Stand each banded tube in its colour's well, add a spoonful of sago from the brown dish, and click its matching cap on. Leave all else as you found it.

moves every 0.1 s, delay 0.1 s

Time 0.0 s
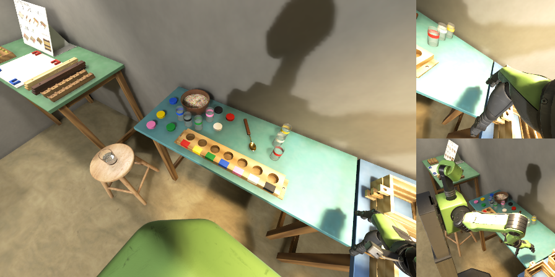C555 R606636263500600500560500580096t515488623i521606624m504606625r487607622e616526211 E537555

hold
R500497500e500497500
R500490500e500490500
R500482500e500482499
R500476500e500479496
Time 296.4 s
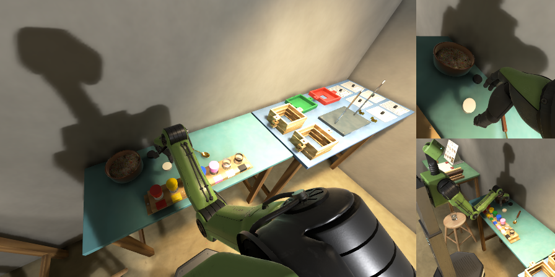C549 R449651356502600497430503572072t515503624i524590625m507590625r490540566e503629284 E470549

R496527500498501500500
R499523499
R500514500500501500500
R501506500
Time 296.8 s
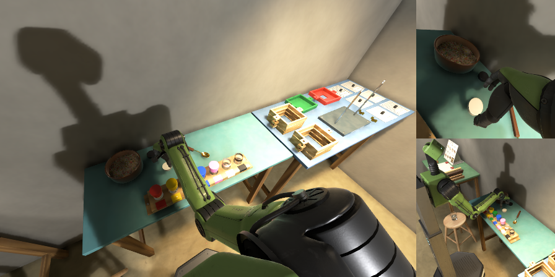C549 R447662357502600494431506572072t515503624i524590625m507590625r490540566e502629284 E470549

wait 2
R500500500
hold
R500501500t500504500i499495500m499496500
R500508500500501500500t500505500i499494500m499495500
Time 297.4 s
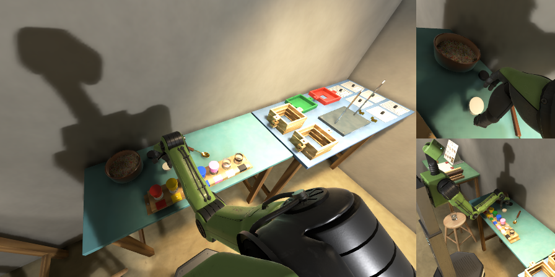C549 R447662357502600494431506572072t515503624i524590625m507590625r490540566e503629284 E470549

R500515500t500505500i500494500m500495500
R501519499501503502500t500505500i500495500m500495500
R501518500502505503500t500504500i500495500m500495500
R501517499502503503500t500504500i500495500m500495500
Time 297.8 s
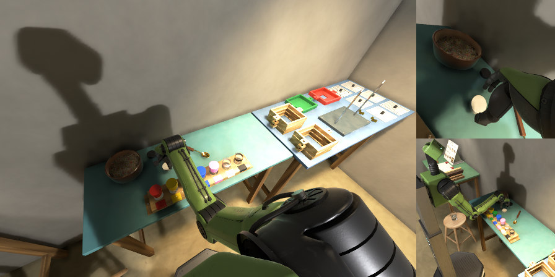C549 R447667357501600495432505574061t515509624i524583625m506585625r490540566e504630283 E470549

R500515500502501501500t500504500i500495500m500495500
R500509500t500504500i500495500m500495500
Rt500504500i500495500m500495500
Rt500504500i500495500m500495500
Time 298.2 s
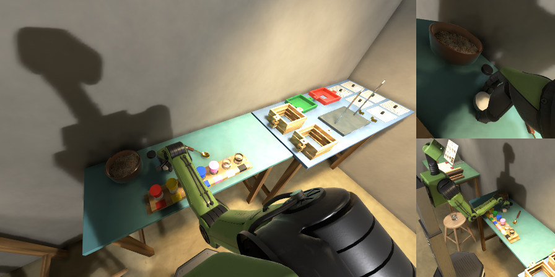C549 R447673357498600497434502576049t515513624i524577625m506578625r490540566e505632281 E470549

Rt500504500i500495500m500495500
Rt500504500i500495500m500495500
Rt500499500i500501500m500495500
Rt501505499i500498499m500498499
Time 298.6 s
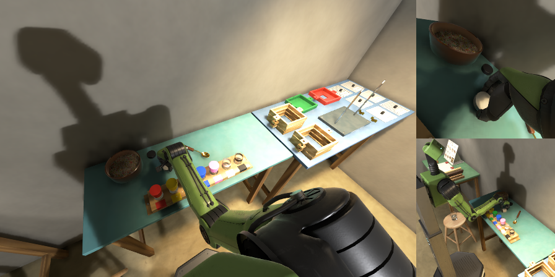C549 R447673357498600497434501576041t515516625i524572626m506572626r490540566e505632281 E470549

Rt501515498i499494499m500496498r500501498
Rt502524495i499489498m500492497r500500497
Rt502524495i499489498m500490497r500500497
Rt502523495i499487497m500488497r500500497
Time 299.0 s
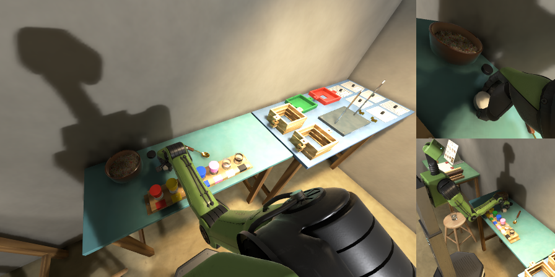C549 R447673357498600497434501576039t515518624i524572625m506572625r490541564e505632281 E470549

Rr500500497
Rr500500497
Rr500500497
R500498500
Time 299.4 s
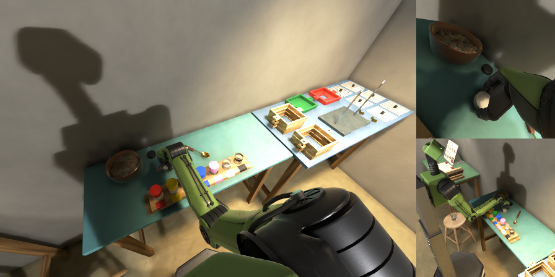C549 R447673357499600497434501576038t515518624i525571625m506572625r490540560e505632281 E470549

R500489500499502501500r500501497
R500478501498503501500
R500466501498500500500
R502459500499497498500r500501499
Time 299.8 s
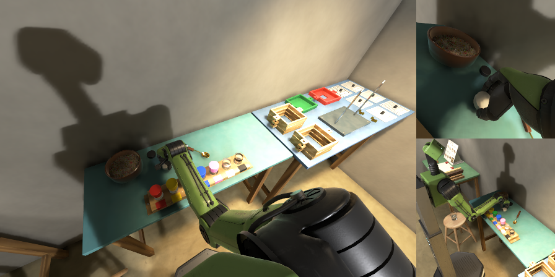C549 R447669357497600495436502577038t515518624i525571625m506572625r490541557e505631281 E470549

R511456499502499499500
R523459497504503501500
R540470496505510502500
R553484495505515503500
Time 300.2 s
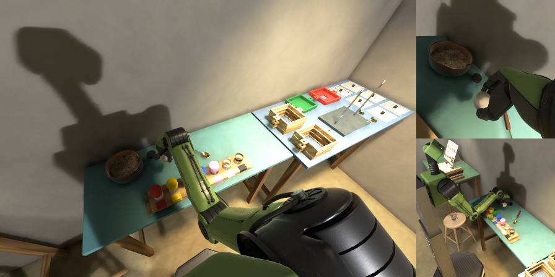C549 R452651356498600498436500577038t515518624i525571625m506572625r490542556e506631283 E470549

R561494496505518502500
R564499496505519502500
R565501496505518501500
R565501495506518501500
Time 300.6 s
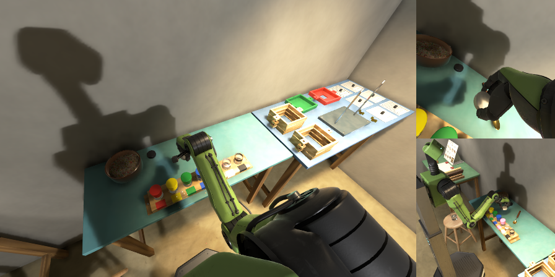C549 R479647355494600508460491591038t515518624i525571625m506572625r490542556e532637276 E470549

R565500495506517501500
R563500496506515500500
R558500497505512500500
R550501497505510500500
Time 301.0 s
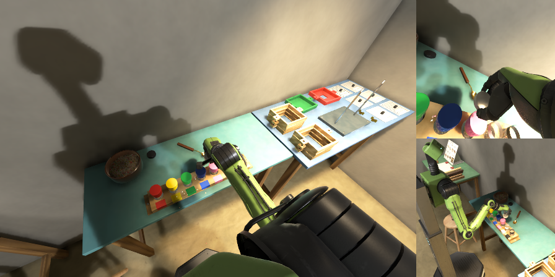C549 R503647353495599517480483596038t515518624i525571625m506572625r490542556e556635273 E470549

R536503498
R522506499502502499500
R510505500
R504502500
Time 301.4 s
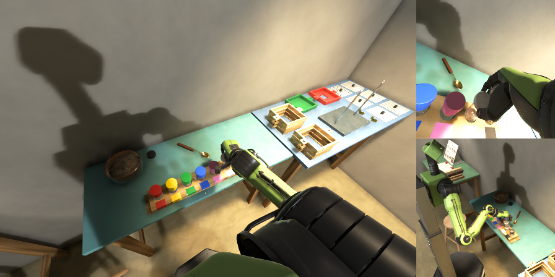C549 R519648352497598522488478597038t515518624i525571625m506572625r490542556e579624272 E470549

hold
R500500500
hold
hold
R500505500500498500500
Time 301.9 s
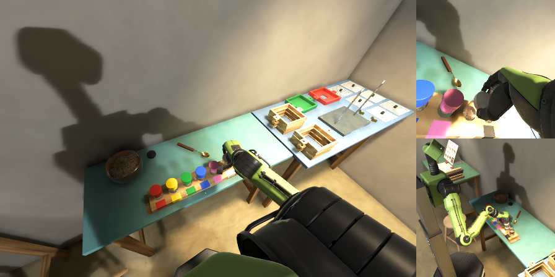C549 R520649352497598522488478597038t515518624i525571625m506572625r490542556e581623272 E470549

R500509500501497500500
R500509500500497500500
R500507501
R499505503
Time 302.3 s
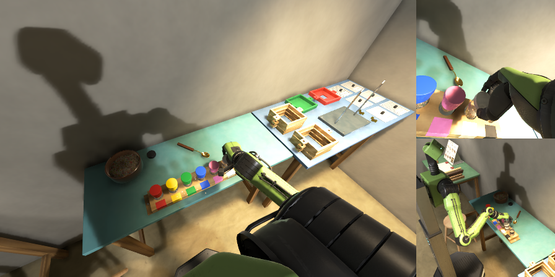C549 R520651353497597523485477596038t515518624i525571625m506572625r490542556e582622271 E470549

R499503505
R499502504498503500500
R500502502496505500500
R499502501495507499500
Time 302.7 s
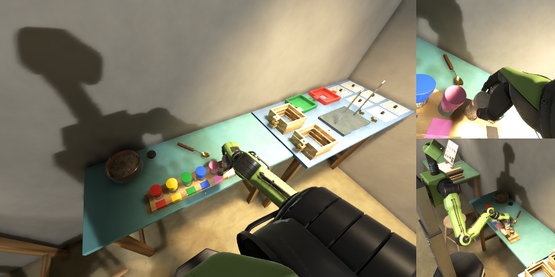C549 R520653354497598522486478597038t515518624i525571625m506572625r490542556e580624271 E470549

R499501501494508499500
R500501501493509500500
R500501501493509500500
R500500501493509500500
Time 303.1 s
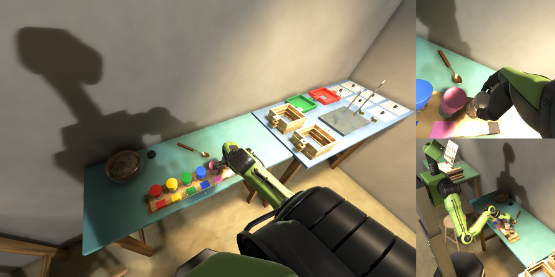C549 R520654354500599513497487599038t515518624i525571625m506572625r490542556e573627273 E470549

R501500501493509500500
R501501501494509500500
R500501501494508500500
R500500500496505500500
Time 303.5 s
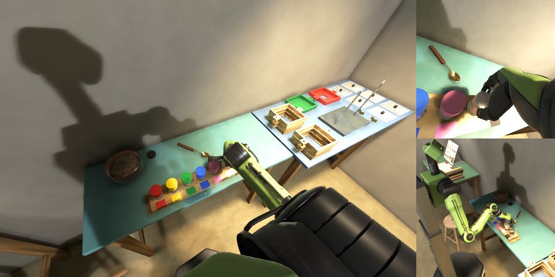C549 R520655354501600502512497599038t515518624i525571625m506572625r490542556e566630278 E470549

R500500500
hold
hold
R500504500t503526494i497486497m499487496r500501499
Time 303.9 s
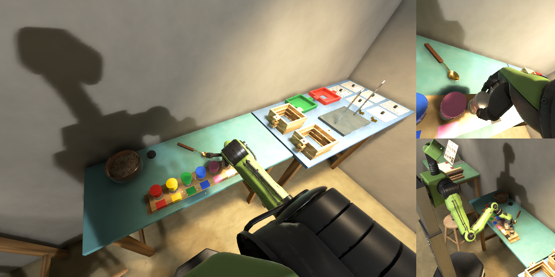C549 R520655354501600500515500599038t515518624i525571625m506572625r490542556e565630279 E470549

R500508500500499500500t503528493i497485496m499486495
R500510500500498500500t503529492
R501512499500498500500
R501511499
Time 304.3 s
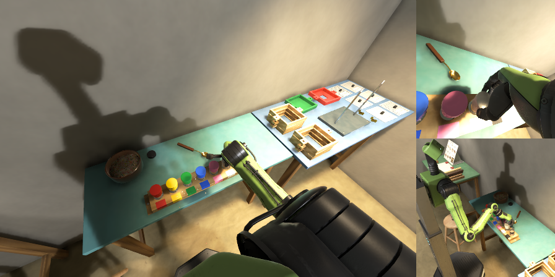C549 R519656355500600501513499599037t515518624i523570625m505571625r490543555e565630278 E470549

hold
R502504500498501499500
R502498500498503499500
R501494500499503500500
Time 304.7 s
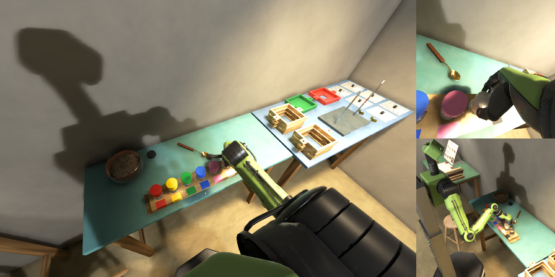C549 R520656354501600500514500599037t516518624i523570625m505571625r490543555e565630278 E470549

R500490499500503500500
R500491499
R500495499
hold
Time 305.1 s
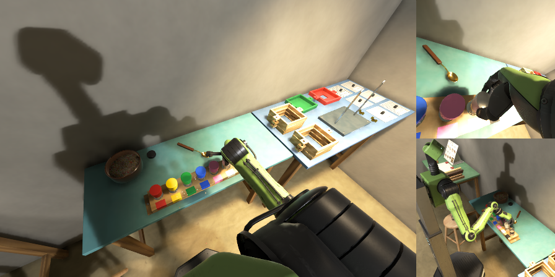C549 R520653354501600500517500599037t516518624i523570625m505571625r490543555e565630279 E470549

hold
hold
hold
R499506500500499500500
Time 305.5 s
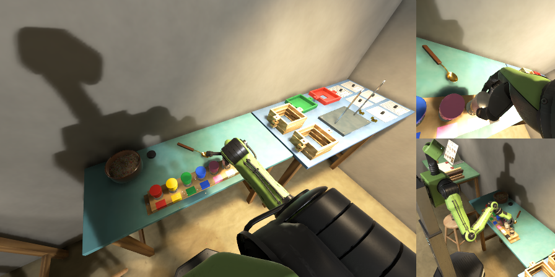C549 R520653354501600500517500599037t516518624i523570625m505571625r490543555e565630279 E470549

R499511500500498500500
R499509499
hold
hold
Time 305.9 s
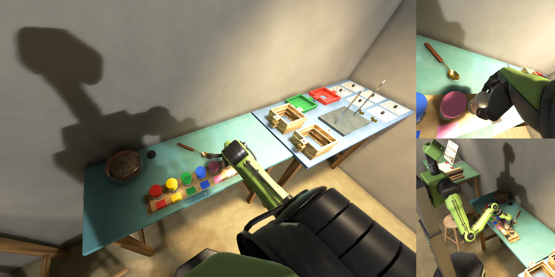C549 R520656354500600500515500599037t516518624i523570625m505571625r490543555e565630278 E470549

Rt501522495i499489498m500490497
Rt500508499i500496499m500496499
Rt500499500i500501500m500501500
Rt500498500i500502500m500502500
R500500500t500497500i499503500m500503500
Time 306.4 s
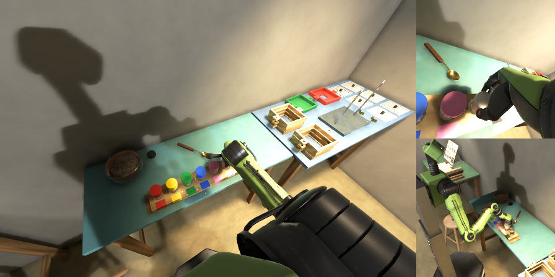C549 R520656354500600500515500599042t516516624i524572625m505573625r490543555e565630278 E470549

Rt500496500i499504500m500504500
Rt500490500i500512500m500512500r500498504
Rt500488500i500516500m501515500r500499505
Rr500500507
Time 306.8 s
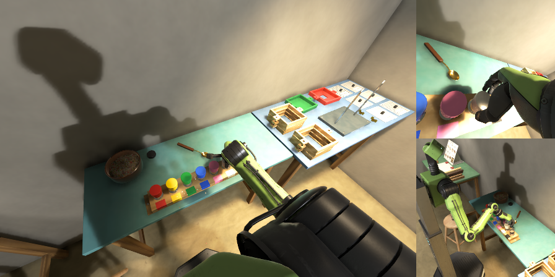C549 R520656354500600500515500599056t516510624i523581625m505581625r490542557e565630278 E470549

Ri500506500r500499506
Rt500499500r500499505
Rr500498503
hold
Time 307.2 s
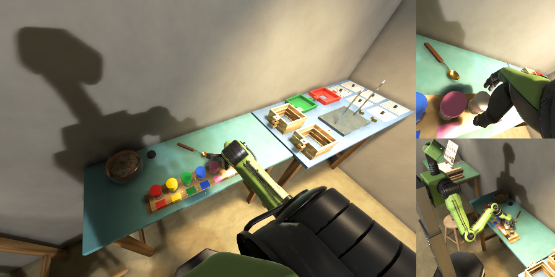C549 R520656354500600500515500599072t515503624i523590625m506590625r490541565e565630278 E470549

hold
R499499499
hold
R500497500
R500490500500502500500
R499483500500503500500
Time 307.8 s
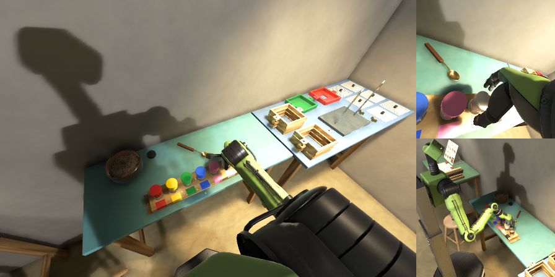C549 R520655354500600500515500599072t515503624i523590625m506590625r490540566e565630278 E470549

R494482502500501500500
R488485503500497500500
R476491505500490500500
R465497508500483500500
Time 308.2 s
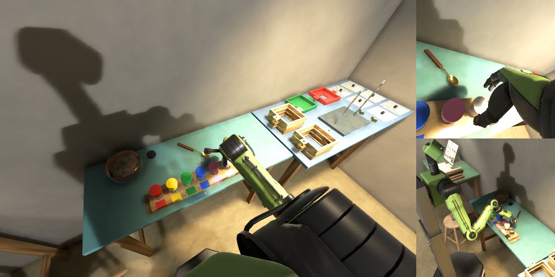C549 R517648355500600500516500599072t515503624i523590625m506590625r490540566e562631282 E470549

R453500510500479500500
R445500512500477500500
R441500512500477500500
R440500512500478500500
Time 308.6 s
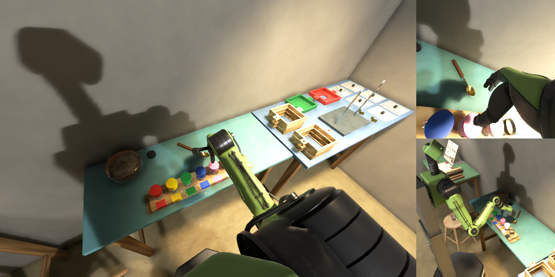C549 R496648359500600500483500599072t515503624i523590625m506590625r490540566e537635285 E470549

R440500512500479501500
R440500512501480501500
R440499512501481501500
R440500512500483500500
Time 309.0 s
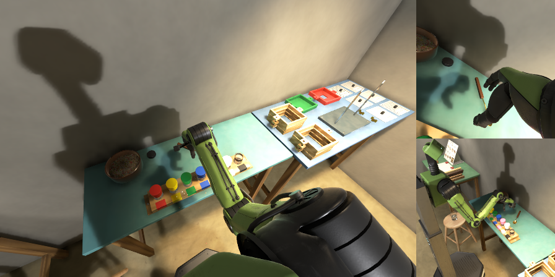C549 R474648364500600500458500591072t515503624i523590625m506590625r490540566e521633288 E470549

R440500513500484500500
R440500513500485501500
R441500512500487501500
R442501512500488501500
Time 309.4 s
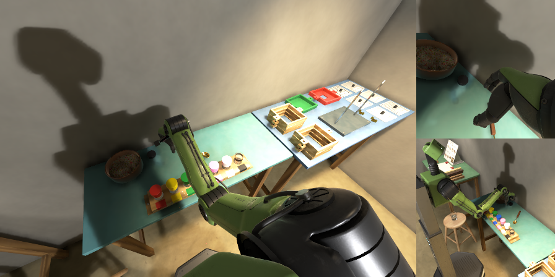C549 R446647370500600500435500576072t515503624i523590625m506590625r490540566e498622297 E470549

R447505511500491501500
R455511509500493501500
R471521505
R486528503
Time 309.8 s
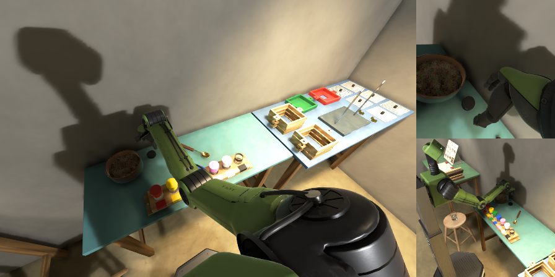C549 R425651374501600500426501567072t515503624i523590625m506590625r490540566e488611303 E470549

R496529501
R500523500
R501515500
hold
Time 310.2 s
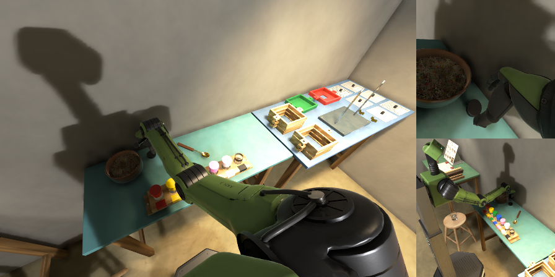C549 R423661374500600500426500567072t515503624i523590625m506590625r490540566e488611303 E470549

hold
hold
hold
R500501500500500500500
R500502500t500504500i500496500m500496500
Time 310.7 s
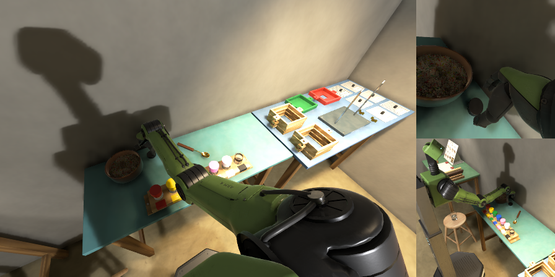C549 R423662375500600500426500567072t515503624i523590625m506590625r490540566e488611303 E470549

R501511500500501500500t500505500m500495500
R501521501t500505500i500495500m500495500
R501527501500501500500t499505500i500495500m500495500
R500524501500501500500t499504500i500495500m500495500
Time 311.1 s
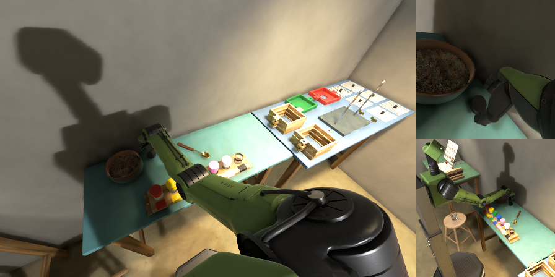C549 R423668375500600500427500568062t516508624i523585625m506585625r490540566e488611304 E470549

R500515500t500504500i500495500m500495500
Rt500504500i500495500m500495500
Rt500504500i500495500m500495500
Rt500504500i500495500m500495500
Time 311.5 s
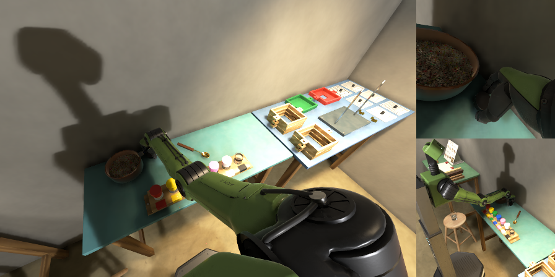C549 R423673375500600500427500569051t515513624i523579625m506578625r490540566e488609305 E470549

Rt500504500i500495500m500495500
Rt500504500i500495500m500495500
Rt500504500i500495500m500496500
Rt500499500i500495500m500501500
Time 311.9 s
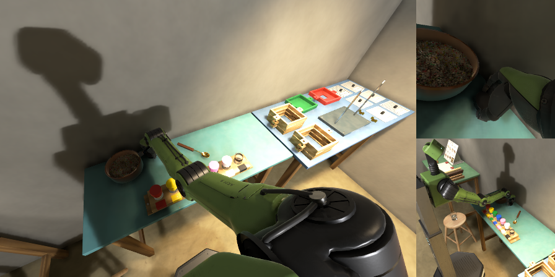C549 R423673375500600500427500569042t515516625i523573626m506573625r490540566e488609305 E470549

Rt501508499i500497499m500497499
Rt501518497i499494498m500493498r500500497
Rt502526494i499490497m500489497
Rt502523495m500490497r500500497
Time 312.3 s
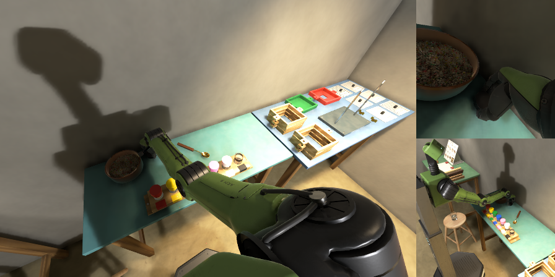C549 R423673375500600500427500569039t515518624i524572625m506572625r490540564e488609305 E470549

Rt502523495i499487498m500488497r500500497
hold
Rr500500497
hold
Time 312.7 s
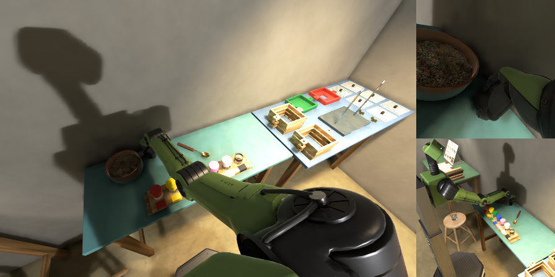C549 R423673375500600500427500569038t515518624i524572626m507571625r490540560e488609305 E470549

R500499500i498488497r500501497
R500489500
R500476500
R501462499500499500500r500501499
R505453499500499500500
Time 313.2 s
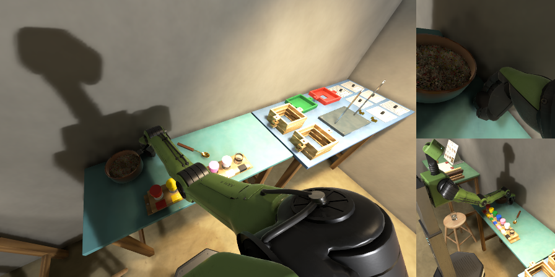C549 R423668375500600500427500569038t515518624i524572626m506571625r490541557e489611304 E470549

R515453498501501501500
R527462496501504501500r500501499
R542476494501507501500
R554488493502511502500
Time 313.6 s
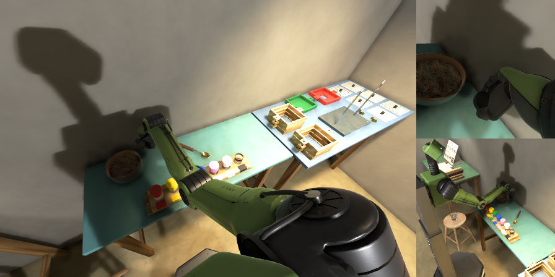C549 R432648374498600502429498571038t515518624i524572626m506571625r490542556e494618299 E470549

R561496491502514502500
R564500491502515502500
R564501492502516501500
R564501492503517501500
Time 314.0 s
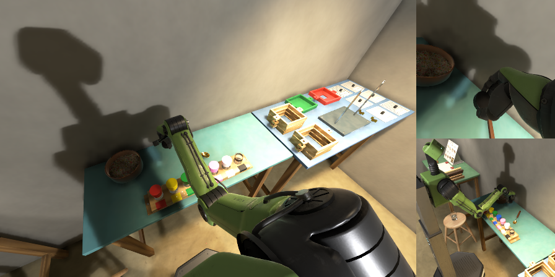C549 R453646371496600505442493581038t515518624i524572626m506571625r490543556e506627292 E470549

R563501492503517501500
R563501491503517501500
R563501492503517501500
R564501492503517501500
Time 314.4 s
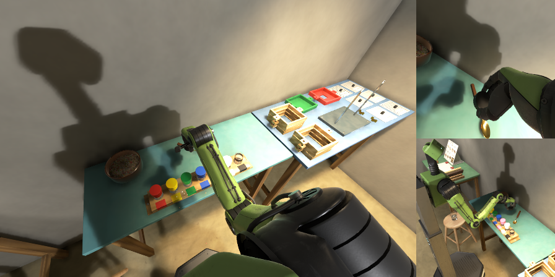C549 R479647367495599511464488592038t515518624i524572626m506571625r490543556e528635286 E470549

R564501492503517500500
R563500491503517500500
R562500491503516500500
R561500492503515500500
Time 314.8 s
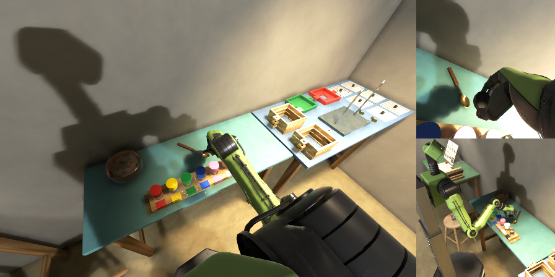C549 R506647364497599517488483598038t515518624i524572626m506571625r490543556e556633281 E470549

R556500493503514500500
R548500494503511500500
R533503495502506499500
R519506497
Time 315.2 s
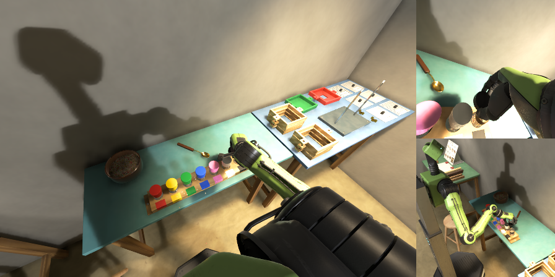C549 R531647360501598522508478597038t515518624i524572626m506571625r490543556e588615280 E470549

R509505499
hold
R501501500
hold
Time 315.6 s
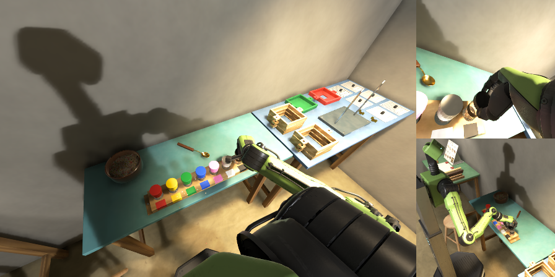C549 R535649360502597522509478597038t515518624i524572626m506571625r490543556e591612280 E470549

R500500500
hold
R499500500
R499504500500498500500
R500508500500496500500
